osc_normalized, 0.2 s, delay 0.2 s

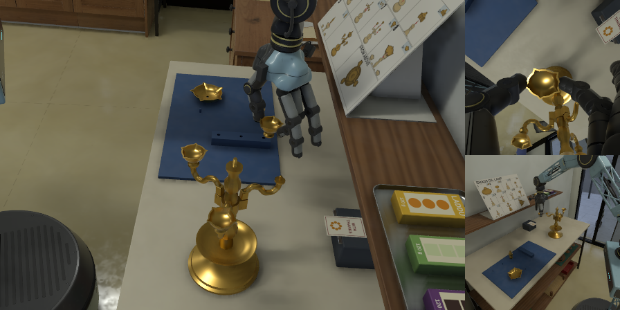R 708 -414 293, -2 0 -100, 41 -91 -1, 43, tips 0 -34 176, 30 101 174, 0 32 178, -30 100 173. Camera 301 -1159 906, 31 70 -65, 94 -34 8

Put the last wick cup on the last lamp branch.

[-0.081, -0.254, 0.033, -0.014, 0.004, -0.118, 0.64, 0.000, 0.000, 0.000, 0.000, 0.000, 0.000, 0.000, 0.000, 0.000, 0.000, 0.000, 0.000]
